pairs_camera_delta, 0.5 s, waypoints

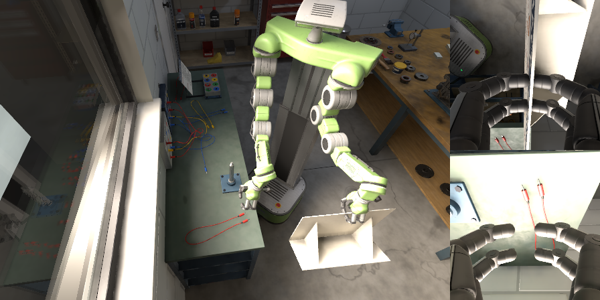R 94 254 1201, -30 63 72, 14 77 -62, 22, tips 18 -19 131, 18 19 130, -18 20 130, -18 -19 130. L 551 287 1094, 1 63 78, 10 77 -63, 0, tips 18 13 129, 18 -2 128, -18 -2 128, -18 13 129. Base. Camera 1250, -1 -63 -78

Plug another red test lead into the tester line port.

R: position x=+0 y=+32 z=+40 rotation rx=-0.2 ry=+0.0 rz=+0.0 index index_x=+0 index_y=+1 index_z=+0 middle middle_x=+0 middle_y=+0 middle_z=+0 ring ring_x=+0 ring_y=+0 ring_z=+0 | L: position x=+1 y=+31 z=+39 rotation rx=-0.4 ry=+0.0 rz=+0.0 thumb thumb_x=+0 thumb_y=-10 thumb_z=-6 index index_x=+0 index_y=+16 index_z=-14 middle middle_x=+0 middle_y=+17 middle_z=-14 ring ring_x=+0 ring_y=-18 ring_z=-13 | base forward=+0 left=+0 turn_left=+0.0
